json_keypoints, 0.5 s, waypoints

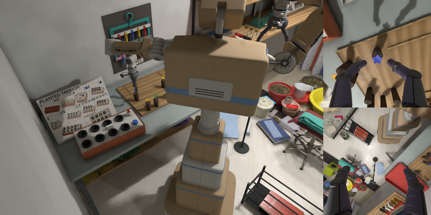R 292 -251 528, 0 0 -100, 0 100 0, 126, tips 0 -74 146, 0 74 147. L 242 565 124, 0 0 -100, 81 58 0, 49, tips 0 33 146, 0 -33 147. Base. Camera -975 -89 1127, 70 27 -66, 31 -95 -5
{"right": {"points": [291.9, -250.9, 648.4, 291.6, -324.0, 528.4, 291.7, -177.9, 528.4], "thumb": [0.0, -74.4, 146.1], "index": [0.0, 73.6, 146.7]}, "left": {"points": [242.5, 564.7, 243.8, 270.6, 584.9, 123.8, 214.0, 544.6, 123.9], "thumb": [0.0, 33.2, 146.2], "index": [0.0, -32.8, 146.7]}, "base": [0.0, 0.0, 0.000]}

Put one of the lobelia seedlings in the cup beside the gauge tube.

{"right": {"points": [292.2, -250.9, 648.4, 291.8, -323.9, 528.3, 292.0, -177.8, 528.4]}, "left": {"points": [242.6, 564.0, 200.8, 267.6, 581.5, 80.8, 218.4, 546.4, 80.7], "thumb": [0.0, 28.2, 146.2], "index": [0.0, -27.9, 146.7]}}
